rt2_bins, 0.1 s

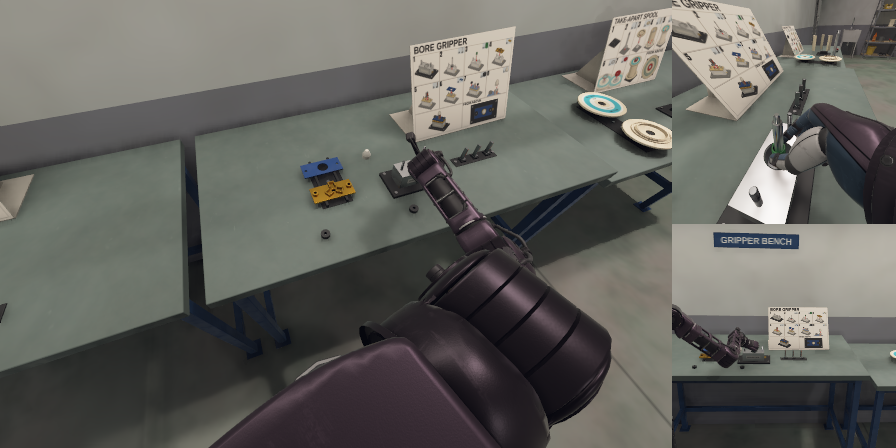R 429 -602 79, 63 -19 -75, -29 -96 0, 7, tips 13 26 105, 13 54 105, 6 38 53, -8 35 47, -18 35 43. Base. Camera 107 -46 618, 45 -33 -83, -60 -80 0

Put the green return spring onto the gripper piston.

0 128 128 128 128 128 128 217 128 126 128 128 130 128 128 128 128 128 128 128 128 128 128 128 128 128
